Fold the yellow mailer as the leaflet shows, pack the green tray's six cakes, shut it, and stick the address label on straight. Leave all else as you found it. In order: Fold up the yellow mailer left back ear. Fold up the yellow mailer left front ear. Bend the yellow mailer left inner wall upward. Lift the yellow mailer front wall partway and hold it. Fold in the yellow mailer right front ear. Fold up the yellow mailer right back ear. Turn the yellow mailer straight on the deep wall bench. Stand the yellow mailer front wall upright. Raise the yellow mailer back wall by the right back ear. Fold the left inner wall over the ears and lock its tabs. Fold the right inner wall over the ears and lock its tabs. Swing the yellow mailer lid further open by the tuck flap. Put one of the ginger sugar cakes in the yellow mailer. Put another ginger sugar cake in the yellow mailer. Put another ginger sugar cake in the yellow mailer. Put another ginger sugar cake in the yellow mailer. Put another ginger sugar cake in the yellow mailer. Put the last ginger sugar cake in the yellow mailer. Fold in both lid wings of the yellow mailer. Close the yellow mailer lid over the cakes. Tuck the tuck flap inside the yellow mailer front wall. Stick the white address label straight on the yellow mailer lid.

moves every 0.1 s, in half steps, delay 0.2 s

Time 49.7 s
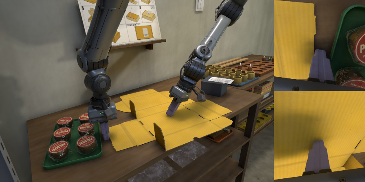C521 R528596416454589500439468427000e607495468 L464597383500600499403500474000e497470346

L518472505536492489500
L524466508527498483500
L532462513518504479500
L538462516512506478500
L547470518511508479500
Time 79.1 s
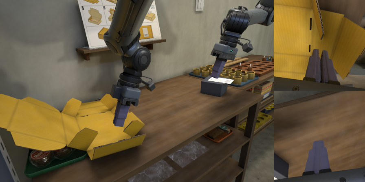C521 R577558423471596499418474450000e659499482 L479574368467593483539498408000e510472312

hold
L493504516511490507540e511506488
L488506526522484512500e522512479
Re499504494 L495506518515488509500e518510484
L500502507e508506495
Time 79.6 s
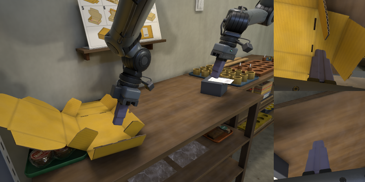C521 R577558423470596499418474450000e659499482 L478575370464592487543504410000e511472311

L513512513e514514503
L529528520e523528507
L539534521e529534508
L538532519e529532508
L534532521e525530510
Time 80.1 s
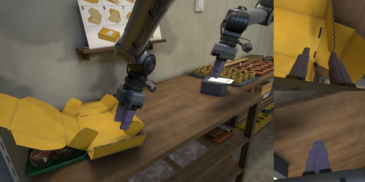C521 R577558423470596499418474450000e658499482 L480578374462592490546509412040e515477310

L532530520e517524513
L521518511
L507506503
hold
hold
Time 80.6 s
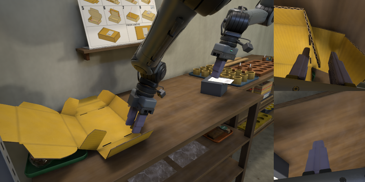C521 R577558423471596499418474450000e659499482 L489586379462592490546509412040e521484313

hold
L506506513500500500460
L509512525
L509510522
hold
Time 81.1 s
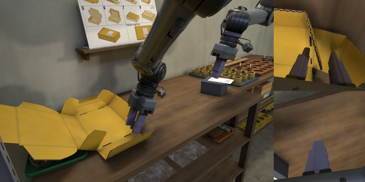C521 R577558422470596499418474450000e659499482 L489587381462592490546509412040e521485314

hold
hold
hold
hold
R500500500
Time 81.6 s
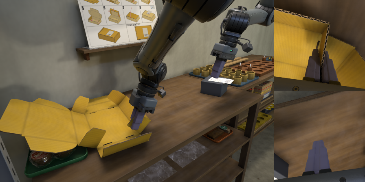C521 R577558423470596499418474450000e659499482 L490587383462592490546510412007e522486316

hold
hold
L524500492500502500500
L549500484499506498500
L561500481499508498500
L558498483500508500500
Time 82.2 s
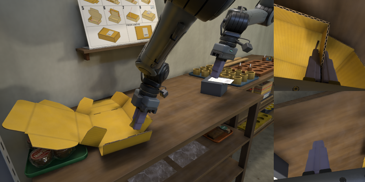C521 R577558423470596499418474450000e659499482 L493587382462592491545510411006e522486315

L550498485500516500500
L543500485500528500500e472470489
L540500484500534500500e467466492
L537500484500534500500e474470493
L528500487499532498500e480474494
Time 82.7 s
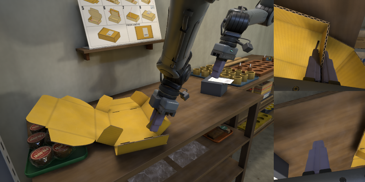C521 R577558423470596499418474450000e659499482 L508587377461592497529509405006e520481310

L515500493499534498500
L503500498500534500500
L502500499500534500500
L502500499500534500500
L501500502500534500500
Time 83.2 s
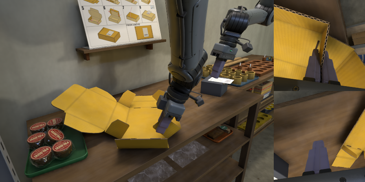C521 R577558423470596499418474450000e659499482 L513587375462592508500509400006e514474308

L499500503500534500500
L499500503500534500500
L499500503500534500500
L498500504500534500500e487486501
L498502504500534500500
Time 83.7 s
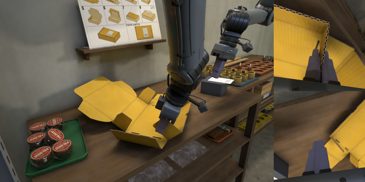C521 R577558423470596499418474450000e659499482 L513587376468592522465509407006e511470306

L496500505500534500500
L499500506500534500500
L499502506500532500500
L500502507500532500500
L500502507500532500500
